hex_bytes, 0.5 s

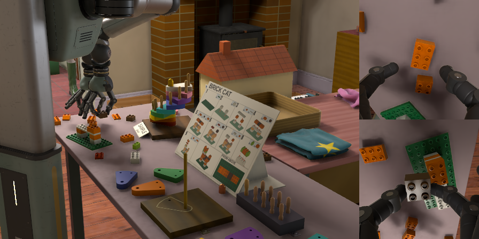R -308 628 1947, -3 100 -3, -86 -4 -50, 25, tips 0 -23 144, 23 79 145, 0 20 145, -23 78 145. L -397 692 2199, -6 100 -2, 99 6 12, 54, tips 0 36 145, 23 -103 129, 0 -35 146, -23 -101 131. Base. Camera 757, 0 32 95, 100 1 0

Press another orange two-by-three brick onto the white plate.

5AE9ED9AA7D181C5E3EAD8008008008008008008008008008008008007FB83F8C181F813996941800800800800800800800800800800800800800800800
